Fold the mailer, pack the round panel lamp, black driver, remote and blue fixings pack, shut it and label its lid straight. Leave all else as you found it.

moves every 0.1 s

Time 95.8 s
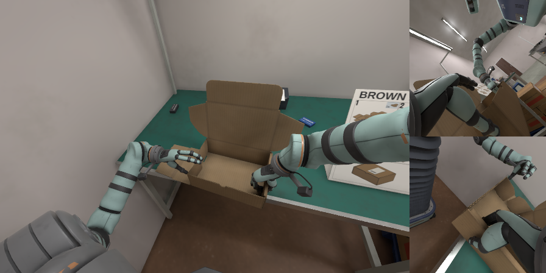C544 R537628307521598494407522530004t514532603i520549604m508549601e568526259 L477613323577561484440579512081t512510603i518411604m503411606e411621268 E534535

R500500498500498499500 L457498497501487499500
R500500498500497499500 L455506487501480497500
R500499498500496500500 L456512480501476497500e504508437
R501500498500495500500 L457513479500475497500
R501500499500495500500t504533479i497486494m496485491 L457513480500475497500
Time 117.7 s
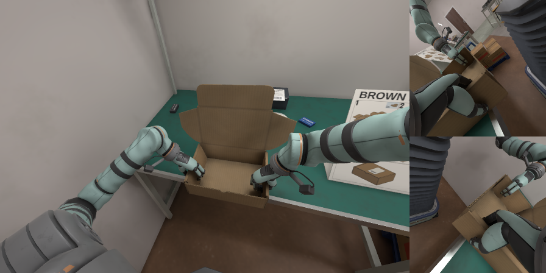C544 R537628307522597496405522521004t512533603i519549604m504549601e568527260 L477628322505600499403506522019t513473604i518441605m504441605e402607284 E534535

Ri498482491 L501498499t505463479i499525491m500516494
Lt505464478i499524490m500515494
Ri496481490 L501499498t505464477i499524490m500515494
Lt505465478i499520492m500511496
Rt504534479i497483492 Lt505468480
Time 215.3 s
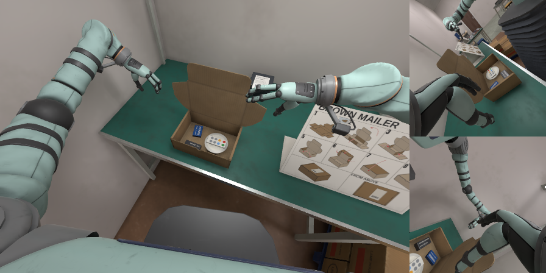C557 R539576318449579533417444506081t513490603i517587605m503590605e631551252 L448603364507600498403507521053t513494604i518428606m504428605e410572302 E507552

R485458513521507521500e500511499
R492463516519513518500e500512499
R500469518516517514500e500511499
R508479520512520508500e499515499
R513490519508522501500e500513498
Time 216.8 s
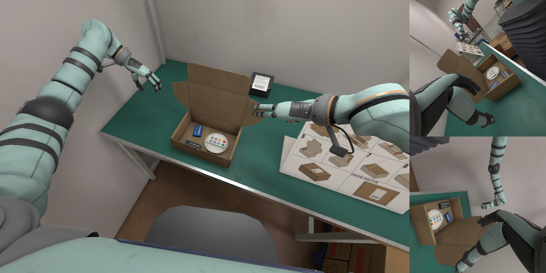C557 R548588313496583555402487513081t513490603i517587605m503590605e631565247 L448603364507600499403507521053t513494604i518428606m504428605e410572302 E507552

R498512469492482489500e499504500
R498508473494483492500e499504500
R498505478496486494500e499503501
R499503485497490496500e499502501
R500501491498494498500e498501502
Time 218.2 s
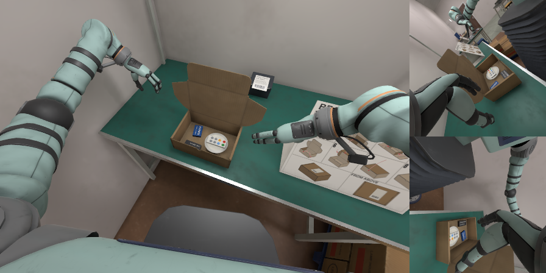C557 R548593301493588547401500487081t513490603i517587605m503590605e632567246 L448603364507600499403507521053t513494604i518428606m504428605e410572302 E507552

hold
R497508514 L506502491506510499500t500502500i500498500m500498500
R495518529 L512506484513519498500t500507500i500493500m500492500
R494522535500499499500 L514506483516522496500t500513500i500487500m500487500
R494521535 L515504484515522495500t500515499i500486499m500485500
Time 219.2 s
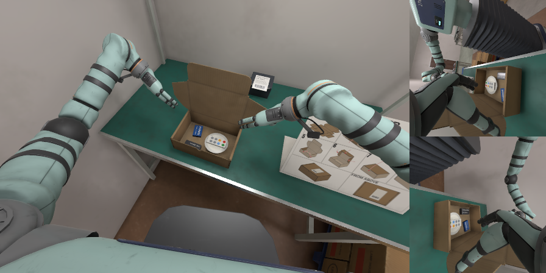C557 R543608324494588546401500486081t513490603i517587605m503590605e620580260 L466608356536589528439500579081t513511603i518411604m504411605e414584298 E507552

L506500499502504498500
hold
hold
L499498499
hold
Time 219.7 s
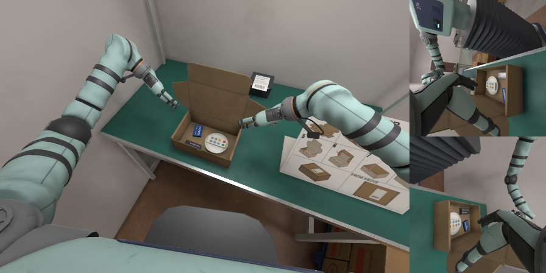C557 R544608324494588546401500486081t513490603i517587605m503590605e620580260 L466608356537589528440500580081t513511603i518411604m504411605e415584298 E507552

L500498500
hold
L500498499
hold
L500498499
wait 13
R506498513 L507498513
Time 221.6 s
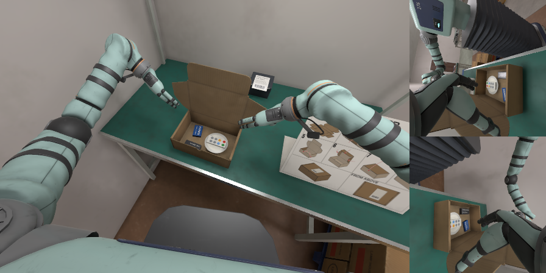C557 R543608324494588547401500486081t513490603i517587605m503590605e620580260 L466607357537589528440500580081t513511603i518411604m504411605e415584299 E507552

R512498527 L513498527
R515499532 L517499532501500500500
R513499531 L518499530
R503498527 L520498519
R492498521 L523497507
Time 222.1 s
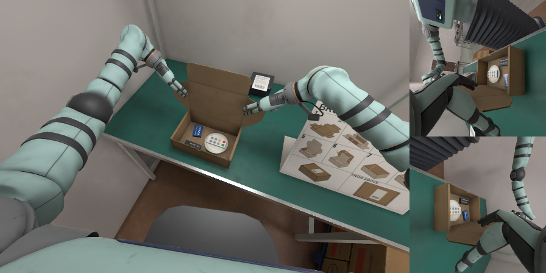C557 R549608340493589546401500486081t513490603i517587605m503590605e615579267 L475608371538588527440501580081t513511603i518411604m504410605e433573308 E507552

R483497514 L524497498
R478497508501503499500 L521498491501497500500
R484499499501516499500e494505503 L510499488500485500500
R492499490501528500500e504506493 L498499488500473500500
R494497487501528501500t500498500e505505493 L494497487500472499500e472533477
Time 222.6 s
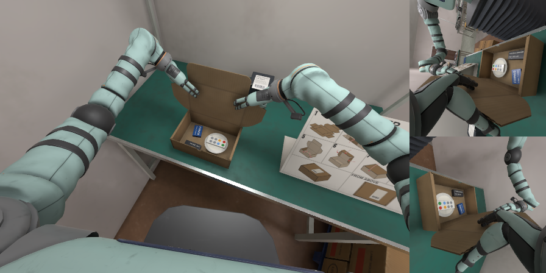C557 R542608343505588547400501508081t512490603i517587605m504591605e611580270 L483607368530589536424499565081t512511603i518411604m504409605e428582304 E507552

R493498489501524501500e499505498 L496498487500475499500m499501500
R492499492500524500500m498498500e493507503 L501498488500476499500
R490499493500524500500t502501500 L503499488500477499500t503499501
R487499495501522501500t503502500m497498500 L505499488500478499500m497501501
R486499496501520501500t504502501 L508500487500480499500t504498501m496500500
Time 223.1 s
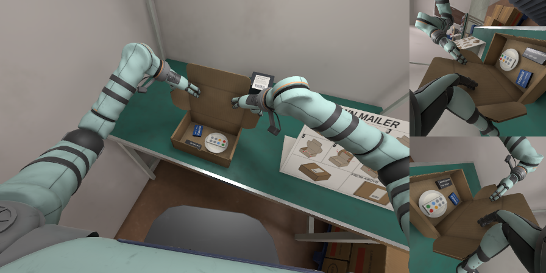C557 R537607339524588541413500549081t511489602i517587605m505588605e608583272 L483607363512588545403500526081t510512603i518411604m506412605e420593295 E507552

R484499498500518500500t504502501m497501500 L511500486500483500500t505498501
R482499499500515500500t504502501m497503500 L513499486500485500500m496497500
R480499502500511500500t504503501m497504500 L517499487500489499500m497496500
R480499504500508500500m498505500 L518499489500493499500t504498501m498495500
R487499502 L512499493500496500500m499495499
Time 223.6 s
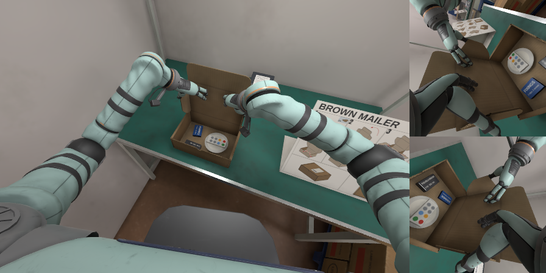C557 R528607340533588534428500569081t513490603i517587605m502588606e595586280 L490607356501588547400500502081t513511603i518411604m502412606e420598292 E507552

Rm500504499
Lt501498501
R500499499 Lm500497499
Rm501500500
Lt500498500
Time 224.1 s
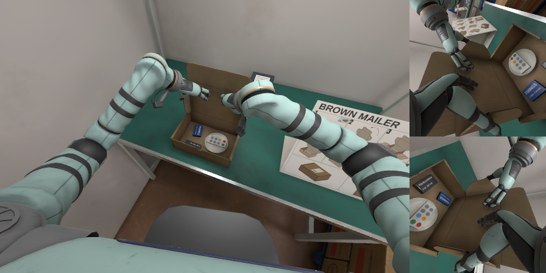C557 R527607340533588534428500570081t514490603i517587605m503591605e594586280 L491607355500588547400500501081t514510603i518411604m502409605e421598291 E507552

Rm501499500 Lm500498500
Rt501501500 Lt500499500m501499500
hold
Rm500499500 Lt499500500
Rt501502500 Lm500501500
hold
Rt501502500 Lt499499500
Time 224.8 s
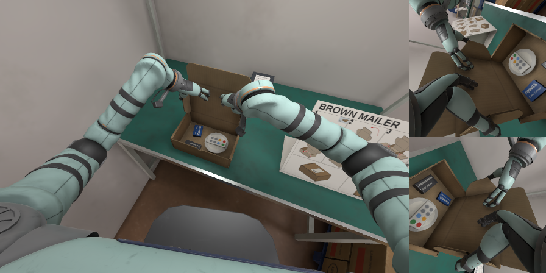C557 R527607340533588534428500570081t514492603i517587605m503590605e594586280 L491607355501588547400500501081t513510603i518411604m503409605e421598291 E507552

Rt502502500 Lm500501500
Rt501502500 Lt500498500
Rt501502500
Lt500498500
R501499498t500495500i500498500m500498500 L499499499t499493503i500505501m500503500
R507499494500498500500t499492499i500492501m500493501 L491499501500502500500t499494502i500511501m500509500
R513498490500495500500i500489500m500488500 L482498502500505500500i500514500m500513500e492499497
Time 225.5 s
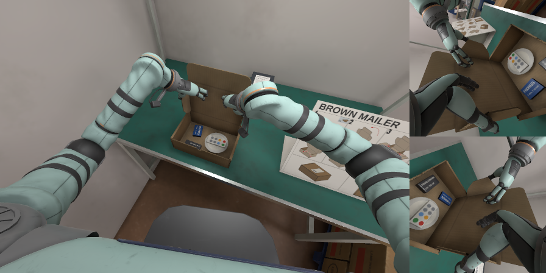C557 R529607338532588534427500568081t513487602i517580607m503585605e596586279 L488607356502588547400500503074t513505605i518420606m503416605e420598291 E507552

R516498486500491500500t500497499m500488500 L478499501500509500500t500499500i500512500m500513500
R515499481500489500500m500488500 L477499496500512500500i500511500m500512500
R502501471500494502500i501494499m500488500 L479496481499507498500m500512500
R488502462499502505500i500489500m500488500 L485491466497499495500i500505500m500510500
R482505467498511510500i500488500m500488500 L495485471493491490500i500505500m500505500
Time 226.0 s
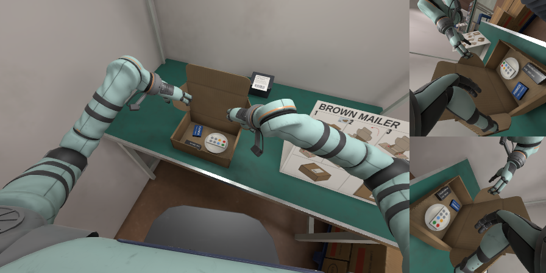C557 R529609324524590536422496563068t513486602i518567605m503566605e604588271 L478605347511589544401506511058t513505604i518434605m503434605e409598285 E507552

R483508478497516515500i500488500m500489500 L505479486490486485500t500498500i500501500m500499500
R487511488497518518500i500495500m500495500 L512476497489484483500t500492501i500503500m500500499e507505499
R489512493497519519500i500495500m500496500 L515476502488484482500t500496500m500502500
R490511494497519518500t500506502i500498499m500499499 L515476503489484482500t500492500
R490510494497519518500t500503502i500498500m500499500 L514476502489484482500t500490500
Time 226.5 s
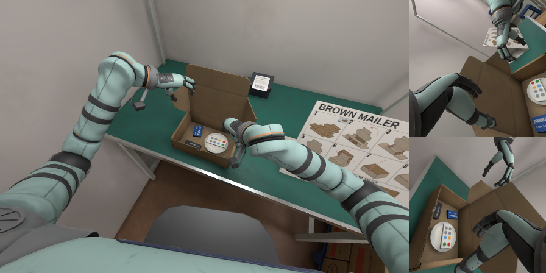C557 R521615319503597525453479586057t513488602i518558605m503557605e596603263 L485593346529591531410536477048t513497605i518437605m503436605e411600283 E507552

R489510493498519518500t500507502i500499500 L513476501489484482500t500490500
R489511493498518518500t500510502 L513476501490484482500t500490500e515509500
R490511493498518518500t500513501i500499500 L514476501490484482500t500499500i500502500m500502500e518510500
R490511493498519518500t500514501 L515476501489484482500t500499500i500499500m500501500e518509501
R490511493497519518500t500512500 L515477501489484482500t500499500i499500500m500499500e520508501
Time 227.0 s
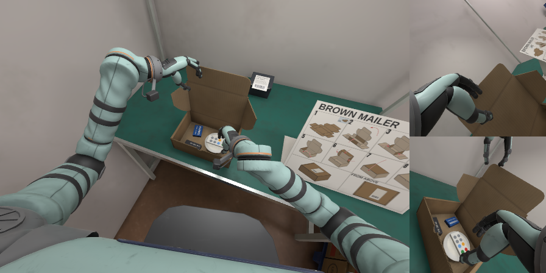C557 R515622316478595524495475597040t513504605i518557605m503557605e586617250 L493580347551583524438554443039t513489605i518437605m503438605e418604284 E507552

R490512493497518518500t500512500 L514477502490484483500t500494499i500502499m500501500e523508501
R490513493498518517500t500512500 L516478506490484483500t500498500i500499500m500499500
R490516493498518517500t500513500 L519481513491485484500t500498500i500499500
R491521494498516515500t500503500i500498500m500498500 L518494522494490490500m500499500
R493525495499512512500t500502500i501500500m500499500 L516509529498496496500
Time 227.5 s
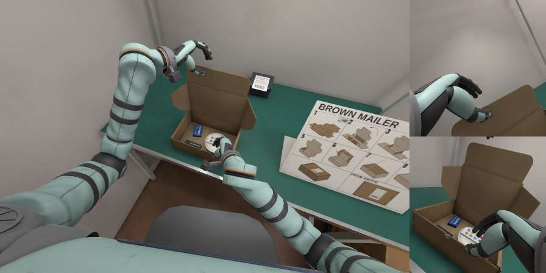C557 R509632313458586529533484593025t513518605i518556605m503556605e575625236 L503573356565572525468556423036t513485605i518437605m503436605e432607287 E507552

R496529497499507507500t500502500i501500500e501503488 L510521522
R498528498t500507499i500498499m500499499e506500495 L504526508
R500517499t500503500i499501500m500501500e505499498 L500518500
Rt500502500e503499500 L500506498
L500500499
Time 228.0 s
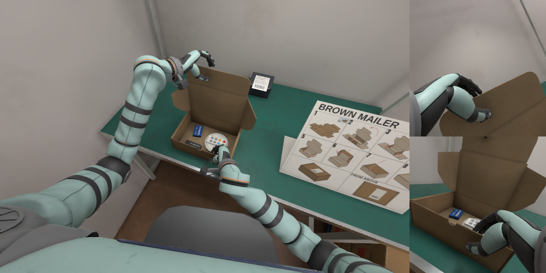C557 R508642313456584531537486592022t513522605i517556605m503557605e576625232 L505581360565571526469556423036t513485605i518437605m503436605e435609284 E507552

R500499499
hold
hold
R499497500t500505500i500496500m500495500 L498498497501500500500t500494500i500505500m500505500
R498497500 L496497496
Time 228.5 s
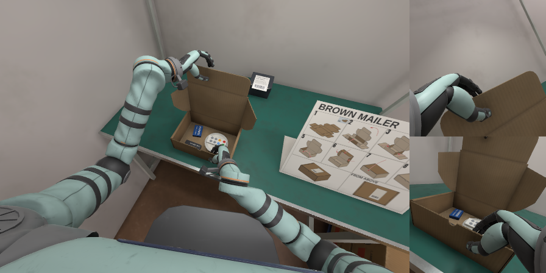C557 R508641313456584530537486592018t513524605i517555605m503554605e575625232 L504581359565571526469557424030t513482605i518439605m503439605e435609284 E507552

R498498499t500505500i500495500m500495500 L497498497501500499500t500494500i500505500m500505500
R499499499t500505500i500495500m500495500 Lt500495500i500505500m500505500
Rt500505500i500495500m500495500 Lt500495500i500505500m500505500
Rt500505500i500495500m500495500 L501498499t500495500i500505500m500505500
Rt500505500i500495500m500494500 Lt500495500i500505500m500505500
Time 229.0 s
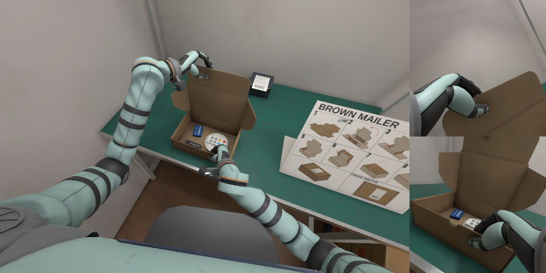C557 R507641313456584530537486592003t513531605i517548605m503547606e575625232 L503581359566571527469557424015t513474605i518447605m503447605e434610283 E507552

Rt499505500i500495500m500494500 L500499499t500495500i500505500m500505500
Rt500502500m500499500 Lt500495500i500505500m500505500
R500498499t501517493i500490496m501495497 L500498499t499494500i500505500m500505500
R500499499t504531482i499481489m501490493 Lt499494500i500505500m500505500
Rt506539472i498475483m501486490 L500499499t500499500i500501500m500505500
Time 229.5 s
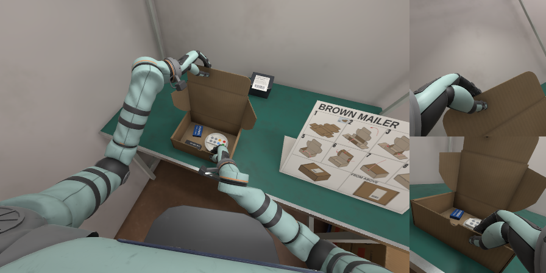C557 R507641313456584530537486592000t513535604i518544605m504544605e575625232 L503581359566571527469557424004t513469606i518452606m503454605e434610284 E507552

Rt506537474 Lt500498499i500502499
Rt506537475i498474484m501485492 Lt502481493i499513495m500504498
Lt504467483i498523489m501508495
Lt506459473i498529483m501512492
hold
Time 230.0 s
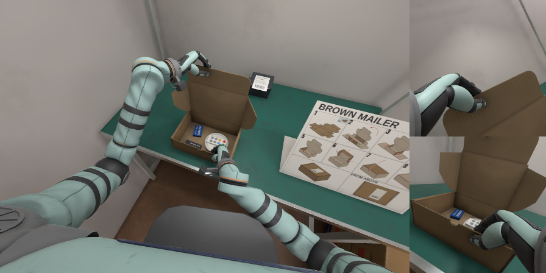C557 R507641313456584531537486592000t513535604i518545605m502544605e575625232 L503582359565571526469557424000t514465604i518454605m504457604e434610283 E507552

L501498498m500512492
R500499499 L500498497502500500500t504462474
R500500499 L496499488506500498500i498528483
R500500499 L493500480511500496500
L492502480513500494500
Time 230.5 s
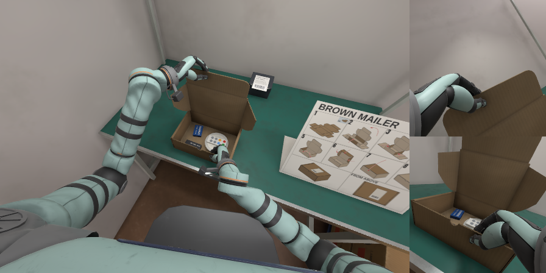C557 R507642313456584531537486592000t513535604i518545605m502544605e575625232 L501582354568565534471566431000t514465604i518454605m505457604e432613278 E507552

R500500499 L494505483513500494500e497517471
L494508484512500495500e496515471
L494512484511500495500
L495518485511500496500
L496524487511500496500t504464476
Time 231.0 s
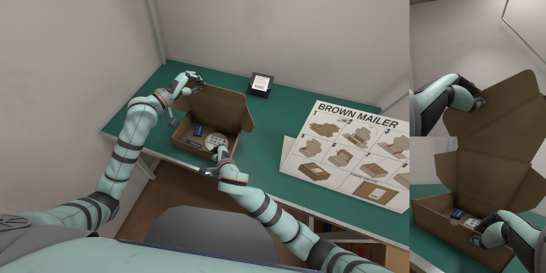C557 R507642314456584531537486592000t513536604i518545605m502544605e575625233 L498586346573549547478582448000t515461603i518452606m505454605e428621263 E507552

Rm502485490 L498530491509501496500t505465475m500513492
L500532496507500497500
L500522500
L500511501t507463473i498526485m502517491
hold
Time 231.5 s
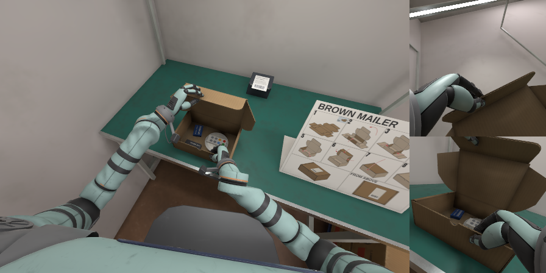C557 R507642313456584531537486592000t514535604i518544605m504544605e575625233 L497595344575540552483588456000t513463604i518455605m504451606e416619258 E507552

hold
hold
L502507500497501502500t505470482i498520489m499514493
L502510499495501503500t501489495i499507497m499505498
L502515499494501504500t500501500i500499500m499500500
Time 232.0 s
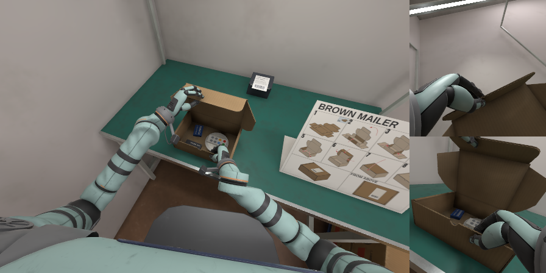C557 R508642313456584531537486592000t514535604i518545605m504544605e575625233 L497596343575542550482587454001t512464604i518453605m505448606e417620257 E507552

L502519500494500504500t500501500i500499500m500501500
L502520501494500503500t501501500i500499500m500501499e507504494
L503519501493501503500t502499499i500500499m500503498e507503496
L504518502493501503500t502503499i500496499m500503498e505502499
L504516504494501503500t502510499i500490500m499501497e505502501
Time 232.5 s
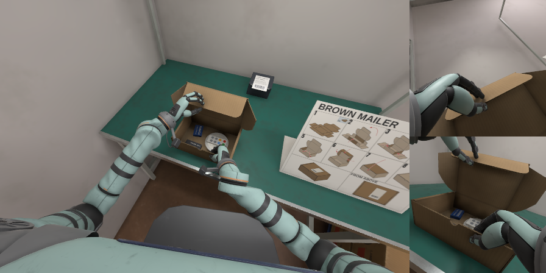C557 R508642313456584531537486592000t514535604i518544605m504544605e575625233 L497605343574550546479582446016t512471604i518449605m506437607e419621254 E507552

L503510503t502511499e504501502
Lt500508500m498501497e502500501
Lt500503500
R500500499 Lm498503499
Rt503529483i498479488m501488493 L500500499t500504501i500496500m498499500
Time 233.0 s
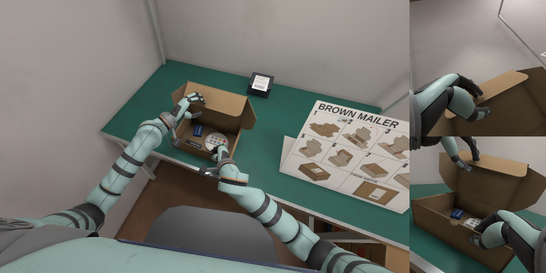C557 R507642313456584531537486592000t514535604i518545605m504544605e575625233 L497607344573551545477580445030t513481604i518441606m504437604e420621254 E507552

R500499499t501511496i499493497m500496498 L497494494t500510501i500490500m498492500
R500498499t500499500i500501500m501500500 L493487489t500510500i500490500m498489500
R500497499t500499500i500501500m501501500 L490478489m498491500
R501493499t500499500i500501500m500502500 L486473490m499495500
R506476500501499500500t500499499i500502499m500502499 L472482490499500501500m500498500
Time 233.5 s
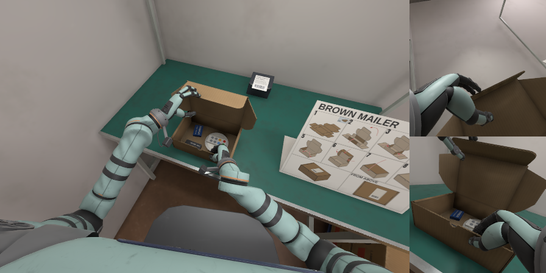C557 R508639313456584530537486592002t513532605i517547605m503546605e574625232 L491598339573552545477580444051t513491604i518430606m502424604e419622250 E507552

R513461501501497499500t500495500i500506500m501505500e507498507 L458493492498501502500m501502501
R527465502502494498500t500489499i500511500m501511500e527492509 L455501506493506505500m502504501
R541475503503491498500t500484500i500515500m500515500e547486506 L459504522487510510500m501505501e444453533
R548481505504489497500t500482500i500517500m500517500e558478504 L465505534484512513500m501504500
R550483505504489497500t500486500m500513500e561471502 L469505539482512514500
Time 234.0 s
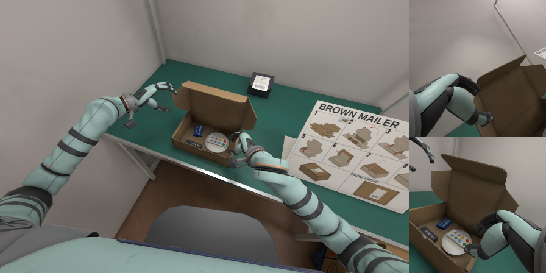C557 R527624315455585528522480595038t513514604i518565605m504564605e593619235 L469601348568570521456562435049t513491604i518430606m503429605e394603261 E507552

R550482504503489497500m500508500 L470503540482513514500
R549482503503488497500 L471503539482513514500
R548482504504488497500i500501500 L478506541484511513500
R546481508503490498500 L489509542487509511500
R539482520502492498500 L510511535492506508500
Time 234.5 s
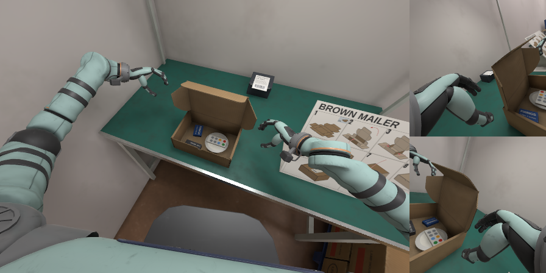C557 R552615319454586524501474596049t513508604i518569605m504570605e623595233 L457605369552584485431530434049t513491604i518430606m504430605e400583289 E507552

R528483532502495499500 L530512524
R512484539 L539508506
R497487540 L537503492
R479491531 L522500490
R468496520 L507499495
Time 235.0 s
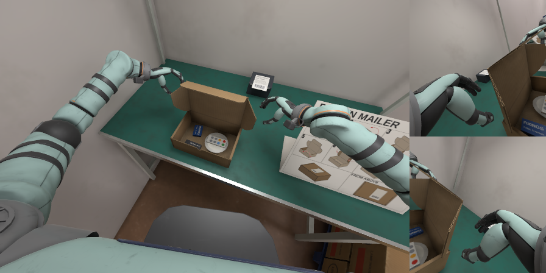C557 R552609338454586523498473596049t513508604i518569605m504570605e622587248 L473608371549586484430528434049t513491604i518430606m504430605e409584296 E507552

R476498509
hold
L501498498
hold
R500499499
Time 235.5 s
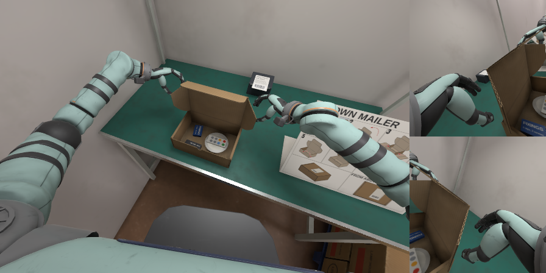C557 R548609339454586524498472596049t513508604i518569605m504570605e618590252 L473608371549586484430528434049t513491604i518430606m504430605e409584296 E507552

hold
hold
L500500499
hold
hold
L500498499
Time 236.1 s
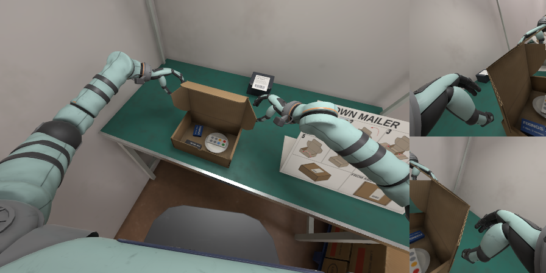C557 R548609339454586524498472596049t513508604i518569605m504570605e618590252 L473609371549585484430528434049t513491604i518430606m504430605e410584296 E507552

hold
R498498501499499500500 L504498497499500501500
R493497504498498499500 L511498495498500502500
R489497504498498499500 L513496492499501502500
R486496499 L511494488
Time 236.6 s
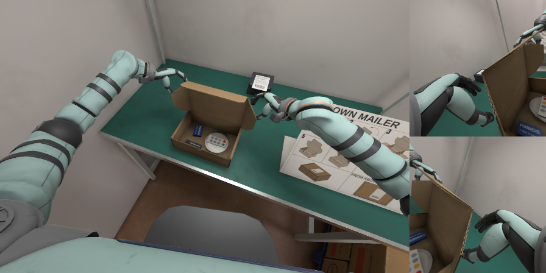C557 R544608341454587520496475597049t513508604i518569605m504570605e617589256 L477608368547586482429525434049t513491604i518430606m504430605e410584296 E507552

R484495496 L510495486500500500500
R483494497 L511495486
R483494500 L513495487
R483495503t501501501 L514495489
R485499495503501501500 L508498486502498497500
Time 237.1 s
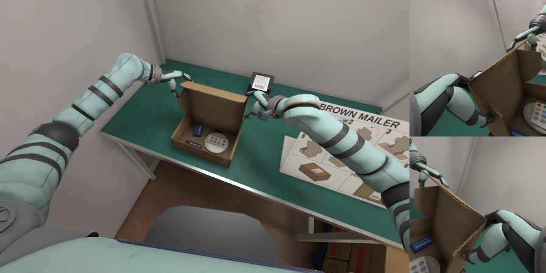C557 R536607341454586521496474597050t511507604i518569605m504570605e612591261 L484607362548586483430526434050t511492604i518430606m504430605e408585294 E507552

R488504480510505502500 L496503478505495492500t502499501
R490509470514507503500t503502500e489537464 L487508471508494488500t503498501
R490514467516508503500e485541455 L484514469509493486500
R491520469516508503500 L486520472509492486500
R493525473516508503500 L488525476509492487500t502498500i499502500m500501500
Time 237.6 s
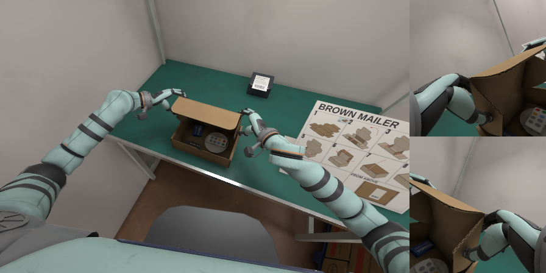C557 R531614328455575548509450586047t512510604i518570605m504570605e605610242 L478614349567575503447550431048t512490605i518429606m504430605e399600274 E507552

R495527478516508503500t503499500 L489527481509493487500t502493500i499505500m500503500
R496529481516508503500 L490529484509493487500t502490499i499508500m500504500
R497523485512506502500t503499500 L493524488507493490500t502493499i500506499m500503499
R498511491506503501500t503499500 L496512494t501496499i500506499m500504499
Lt501500500i500504500m500503500
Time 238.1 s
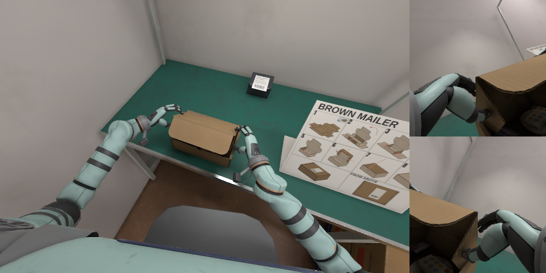C557 R529624322458562567520435573049t513509604i518570605m504570605e589623218 L474624344577562518463565434039t512484604i518433605m504432605e406615255 E507552

L500501500500500500500t501502500i500502500m500502500
R500500500 Lt501502500
Lt501503500
Li499500500
hold
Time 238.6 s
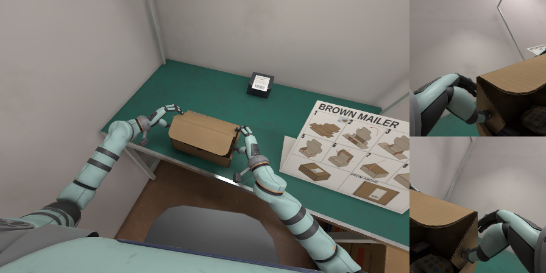C557 R530625321458562566520435573049t514508604i518570605m504570605e589623218 L474624344577562518463565434041t511487604i518433605m504433605e406615254 E507552

R502491504497498499500t501501501 L501492504498501502500t501502500m499500500
R505477513492495499500e532484540 L503478512495504507500t501504500i500498500m500498500
R509470519488493498500e541473553 L504471518492506510500t501505500i500496500m500496500
R513472519486493497500t500502500e540466551 L502472521491506511500t501505500m500496500
R520480508489494498500 L491477520493505511500t502505501
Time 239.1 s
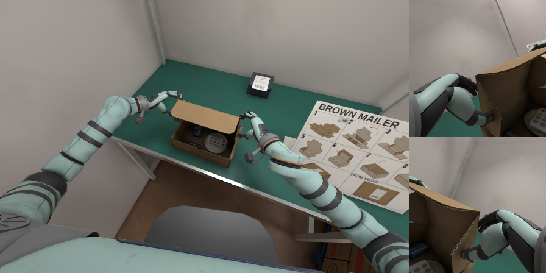C557 R534614328455574550510448585049t514509605i518570605m504570605e604612236 L474614352567574504449551431050t512492604i517429605m503429605e399603269 E507552

R529489493494497499500 L473482516496503511500i500499500
R529495478t499500499 L473480506496501514500t501501500
R521497467 L490472495494501520500t500499500
R513498462 L505468490492502525500
R508500461 L510468490492502527500
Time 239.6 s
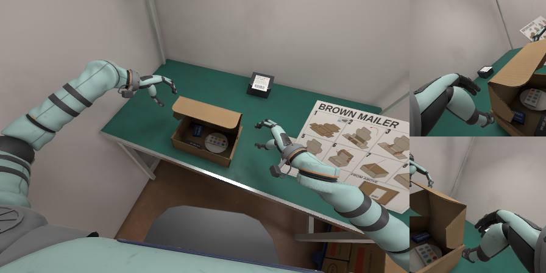C557 R546612314454576547508451587048t513509604i518570605m504570605e617603225 L467602353537593492433521429052t513493605i517429605m503428605e390580282 E507552

R504500470e506495471 L512469490492501527500
R502500485e503497487 L513469488491501527500
Re501499497 L520472485492501525500
L533479480494501520500
L544487477496501513500
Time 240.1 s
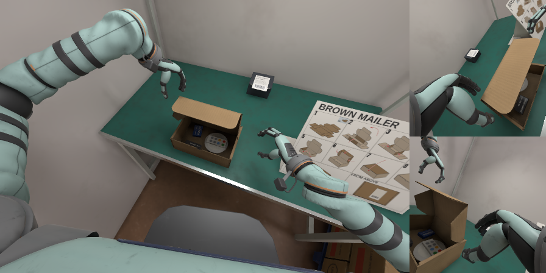C557 R546613308454576547508451587048t513509604i518570605m504570605e619602217 L478589344494598479432481430052t513493605i517428605m503428605e400557299 E507552

L548496477
L549503478
L547507478
R499498499 L536514484e527513510
L519524493e514522503
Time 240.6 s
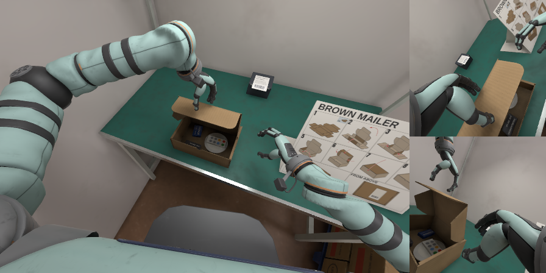C557 R546613308454576547508451587048t513509604i518570605m504570605e618602217 L501594334491597478432478430052t513493605i517428605m503428605e417557309 E507552

L506522499
L500511500
Li500495501
Li501494501
Li501493501
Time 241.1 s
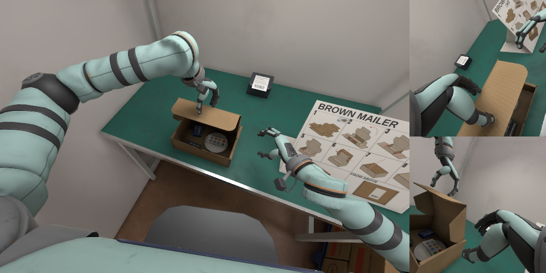C557 R546613309454576547508451587048t513509604i518570605m504570605e618602218 L503597335493598480432480430050t513493605i518433605m503428605e419561309 E507552

Li501492500
Li500490500
R500499501 L498506499499500502500i500489500
Li500488500
L498506499i500488500
Li500487500
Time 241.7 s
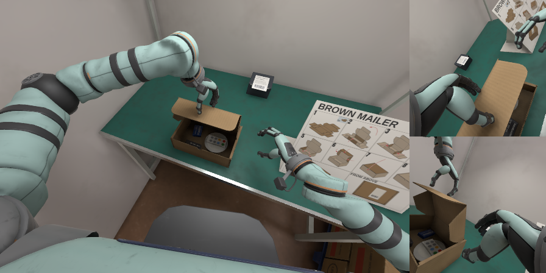C557 R546613309454576547508451587048t513509604i518570605m504570605e619602219 L503597335493598480432481430051t513493605i518432605m503428605e419561309 E507552

Li500486500
Li500486500
L500509503497500502500i500485500
L500513505498500502500
L497516496509500498500i500499500
L492518481522500492500i500508500
